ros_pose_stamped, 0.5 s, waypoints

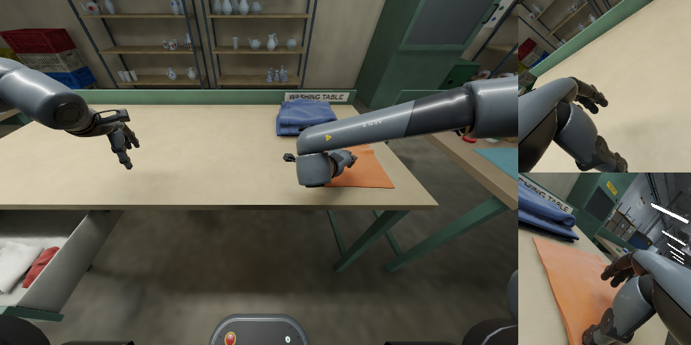R 545 -240 838, 32 -30 -90, 58 -69 43, 76, tips 17 0 123, 28 93 125, 6 93 124, -17 93 121. L 522 375 924, 0 1 -100, -93 -37 0, 80, tips 17 2 123, 28 -95 125, 6 -95 125, -17 -95 121. Base. Head 0 45. Camera 131 0 1239, 71 0 -71, 0 -100 0
right_pose: {position: {x: 0.5445, y: -0.2396, z: 0.8383}, orientation: {x: 0.915, y: 0.337, z: 0.102, w: 0.199}}
right_gripper: {position: 0.0764}
right_thumb: {thumb_x: 0.0169, thumb_y: -0.0001, thumb_z: 0.1235}
right_index: {index_x: 0.0278, index_y: 0.0929, index_z: 0.1249}
right_middle: {middle_x: 0.0056, middle_y: 0.0929, middle_z: 0.1244}
right_ring: {ring_x: -0.0167, ring_y: 0.0932, ring_z: 0.1208}
left_pose: {position: {x: 0.5218, y: 0.3749, z: 0.9237}, orientation: {x: -0.827, y: 0.562, z: 0.000, w: 0.003}}
left_gripper: {position: 0.0803}
left_thumb: {thumb_x: 0.0171, thumb_y: 0.0015, thumb_z: 0.1234}
left_index: {index_x: 0.0280, index_y: -0.0950, index_z: 0.1249}
left_middle: {middle_x: 0.0056, middle_y: -0.0955, middle_z: 0.1248}
left_ring: {ring_x: -0.0169, ring_y: -0.0952, ring_z: 0.1208}
base: {forward: 0.0000, left: 0.0000, turn_left: 0.000}
head: {pan: 0.002, tilt: 0.787}

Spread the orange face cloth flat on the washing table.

right_pose: {position: {x: 0.5285, y: -0.2076, z: 0.8349}, orientation: {x: 0.911, y: 0.356, z: 0.097, w: 0.185}}
right_gripper: {position: 0.0808}
right_thumb: {thumb_x: 0.0160, thumb_y: -0.0040, thumb_z: 0.1225}
right_index: {index_x: 0.0280, index_y: 0.0928, index_z: 0.1249}
right_middle: {middle_x: 0.0056, middle_y: 0.0927, middle_z: 0.1244}
right_ring: {ring_x: -0.0167, ring_y: 0.0939, ring_z: 0.1211}
left_pose: {position: {x: 0.5223, y: 0.3747, z: 0.9234}, orientation: {x: -0.827, y: 0.562, z: 0.000, w: 0.003}}
left_gripper: {position: 0.0800}
left_thumb: {thumb_x: 0.0170, thumb_y: 0.0014, thumb_z: 0.1231}
left_index: {index_x: 0.0278, index_y: -0.0953, index_z: 0.1250}
left_ring: {ring_x: -0.0174, ring_y: -0.0958, ring_z: 0.1210}
